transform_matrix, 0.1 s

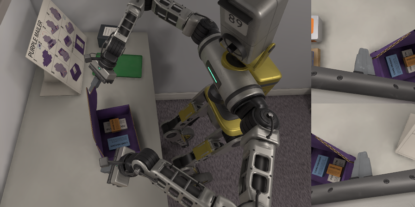R 546 -155 152, 58 27 -77, 42 -91 0, 0. L 546 192 152, 58 -27 -77, -43 -91 0, 0. Base. Camera 495 419 892, -21 -50 -84, -96 27 8
right matrix: 0.698 0.425 0.577 0.546 0.329 -0.905 0.269 -0.155 0.636 0.002 -0.771 0.152; gripper: 0.000
left matrix: 0.699 -0.425 0.575 0.546 -0.326 -0.905 -0.273 0.192 0.637 0.003 -0.771 0.152; gripper: 0.000
base: 0.000 0.000 0.000

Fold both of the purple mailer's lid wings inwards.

right matrix: 0.720 0.377 0.583 0.531 0.297 -0.926 0.232 -0.145 0.628 0.006 -0.779 0.152
left matrix: 0.721 -0.377 0.582 0.532 -0.294 -0.926 -0.236 0.181 0.628 -0.002 -0.778 0.153
